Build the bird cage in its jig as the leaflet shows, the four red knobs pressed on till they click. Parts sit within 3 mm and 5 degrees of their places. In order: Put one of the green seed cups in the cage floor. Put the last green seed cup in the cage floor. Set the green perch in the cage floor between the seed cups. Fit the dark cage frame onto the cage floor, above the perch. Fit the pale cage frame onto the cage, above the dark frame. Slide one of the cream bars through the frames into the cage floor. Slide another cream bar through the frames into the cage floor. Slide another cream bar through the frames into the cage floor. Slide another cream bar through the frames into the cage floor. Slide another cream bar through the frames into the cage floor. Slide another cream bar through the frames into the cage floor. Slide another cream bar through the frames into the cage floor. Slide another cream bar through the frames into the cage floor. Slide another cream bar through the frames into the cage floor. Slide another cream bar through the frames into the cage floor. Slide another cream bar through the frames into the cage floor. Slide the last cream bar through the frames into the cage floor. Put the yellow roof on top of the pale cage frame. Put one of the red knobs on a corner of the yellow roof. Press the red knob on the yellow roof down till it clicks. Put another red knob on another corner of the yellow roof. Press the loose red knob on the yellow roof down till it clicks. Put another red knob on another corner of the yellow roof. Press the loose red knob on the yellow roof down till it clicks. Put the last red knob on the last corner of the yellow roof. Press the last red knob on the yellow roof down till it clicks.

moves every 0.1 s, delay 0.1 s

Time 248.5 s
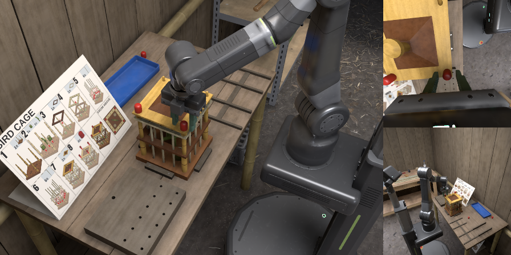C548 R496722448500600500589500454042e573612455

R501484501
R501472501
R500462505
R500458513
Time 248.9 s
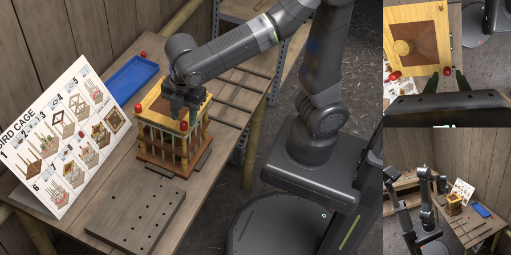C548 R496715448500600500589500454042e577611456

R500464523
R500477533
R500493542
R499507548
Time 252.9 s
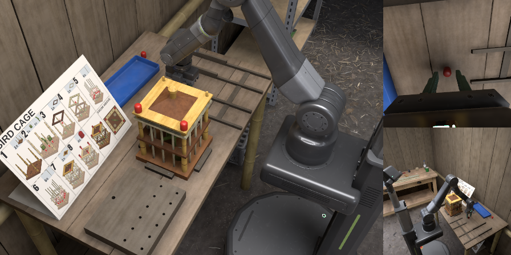C548 R494774534500600500589500454042e529639497

R501504500
hold
hold
R501499499500500500460
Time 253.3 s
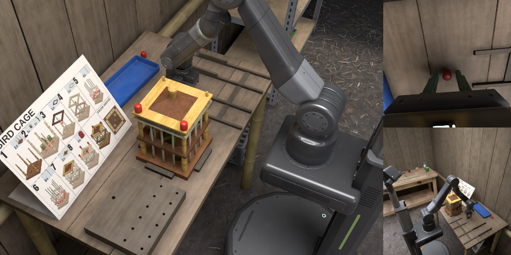C548 R494778534500600500589500454042e527641498

R500500499500500500460
R500500499501500500460
hold
R501499500500500501463
R501499500
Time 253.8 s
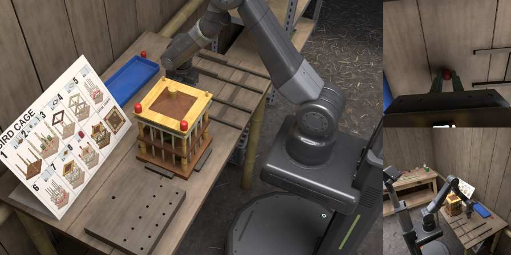C548 R494778534500600500589500454021e527641497

R501496500500500500500
R501491499
R501483498
R502472497
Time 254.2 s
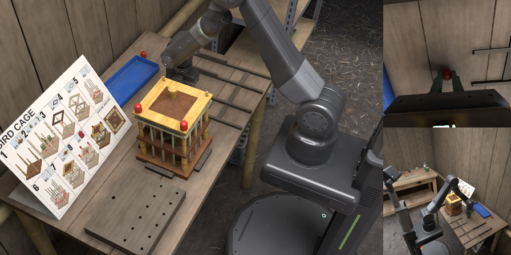C548 R494775534500600500589500454020e528640497

R503462494
R505454489
R507452483
R508453477
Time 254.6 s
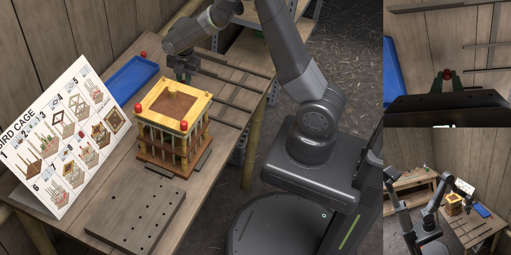C548 R495758531500600501589501454020e538630491

R510457472
R513461467
R515466463
R515469461
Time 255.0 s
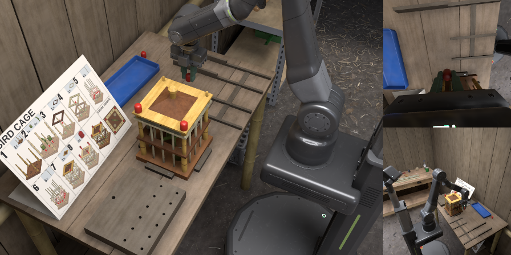C548 R500740518500600501589501454020e553619479

R515470459
R516470458
R516470459
R516471460
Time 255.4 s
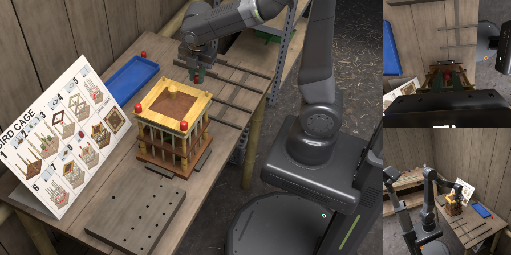C548 R507726500500600501589501454020e571612468

R514473462
R512477467
R509482475
R506488484
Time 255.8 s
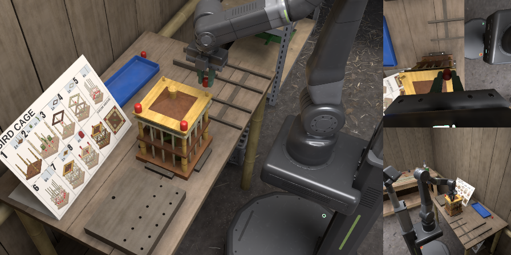C548 R513715485500600501589501454020e588610462

R503494491
hold
hold
hold
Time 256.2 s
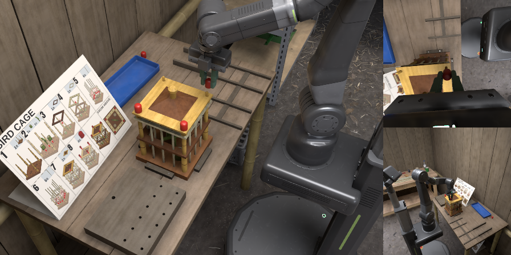C548 R514713481500600500589500454020e593610461

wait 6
R500500500
hold
hold
R499503500
R498507500
R498510500
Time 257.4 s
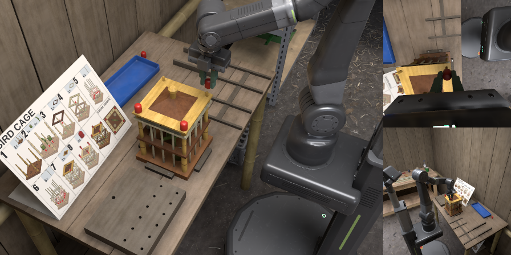C548 R514714481500600500589500454020e592610461

R499510500499500500500
R501509500
R501508500
R500508500
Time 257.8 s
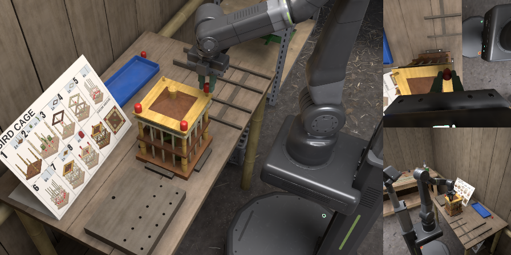C548 R513718481500600499589500454020e589610462

R500508500
R500507500
R501506500
R501504500
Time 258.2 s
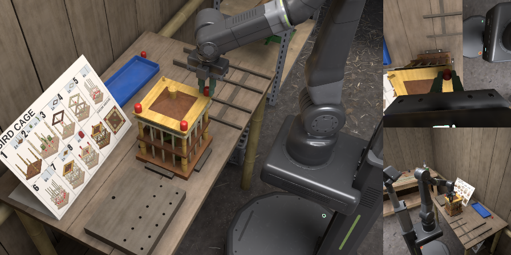C548 R513721481500600499589500454020e586610462

hold
hold
R500500501500500500512
hold
hold
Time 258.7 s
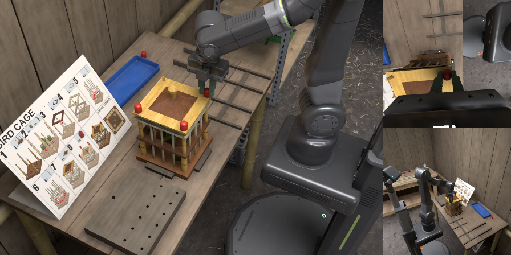C548 R513722481500600499589500454020e586610462

hold
R501496500
R501490500
R497486502
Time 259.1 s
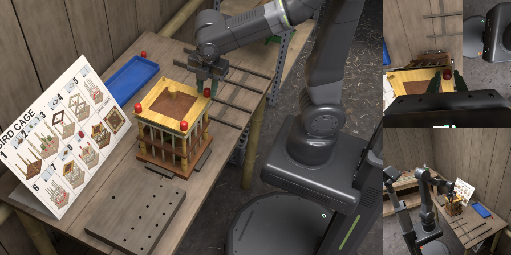C548 R513721481500600499589500454032e586610462

R492486505501500500500
R489492506
R490502506
R494508504
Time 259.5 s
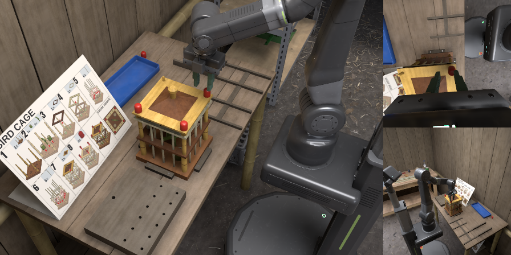C548 R510717483500600500589500454032e586610462

R498511501
R499512500
hold
R499509501
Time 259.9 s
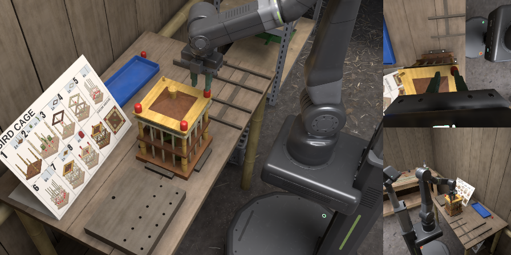C548 R509718484501600500589499454033e583610462

R499503501
R502498499
R507495496
R511497495
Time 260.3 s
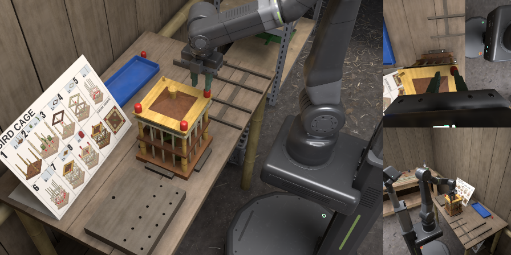C548 R509717483501600500589499454032e584610462

R511506495
R507513496
R503515498
R501511500
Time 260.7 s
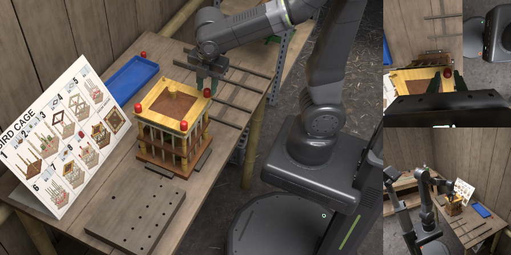C548 R513721481500600500589500454032e587610462

hold
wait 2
R500500500500500500467
hold
hold
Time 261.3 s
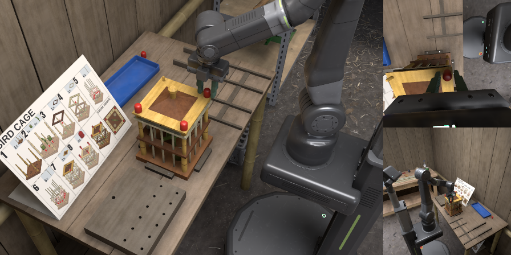C548 R513723481500600500589500454032e586610462

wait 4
R500499500
R500498500
hold
hold
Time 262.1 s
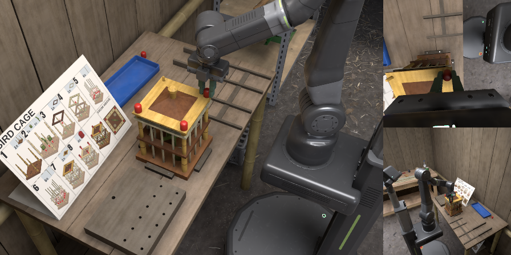C548 R513723481500600500589500454020e586610462

hold
hold
hold
R501498500500500501521
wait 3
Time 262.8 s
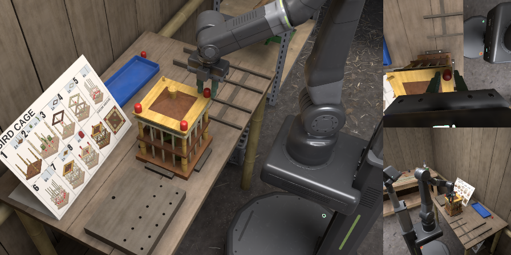C548 R513722481499600500589501454041e586610462

R500500500
hold
R500497500
R501492500
R500485501
R500478503
